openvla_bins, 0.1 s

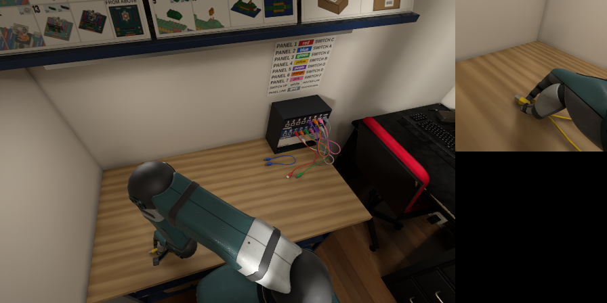R -287 395 866, -39 76 51, -50 -65 58, 2, tips 17 34 124, 16 57 125, 7 45 64. Base. Head -15 49. Camera 1736, 0 -66 -75

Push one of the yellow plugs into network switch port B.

128 130 130 126 126 137 0 128 128 128 128 128 128 128 128 128 128 128 128 128 128
